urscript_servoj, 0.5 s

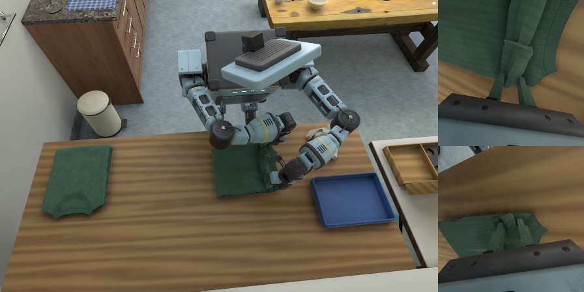R joints 116 -15 -98 92 91 -99 107, 318 100 38, 0 -30 -95, -1 95 -30, 28. L joints 113 32 -92 92 94 -70 58, 542 88 37, -1 -30 -95, 0 95 -30, 28. Torso joints 372. Base. Camera 936 -206 1172, -49 5 -87, 10 100 1
servoj([2.0207, -0.2620, -1.7179, 1.6097, 1.5965, -1.7324, 1.8759]) # right
rq_move(190) # right
servoj([1.9728, 0.5547, -1.6086, 1.6051, 1.6358, -1.2169, 1.0166]) # left
rq_move(190) # left
set_torso([0.372])
set_base([0.000, 0.000, 0.0000])

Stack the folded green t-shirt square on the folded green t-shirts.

servoj([2.0264, -0.2271, -1.7063, 1.6586, 1.5775, -1.6657, 1.8865]) # right
servoj([2.0153, 0.5278, -1.6527, 1.5986, 1.6213, -1.2587, 1.0481]) # left
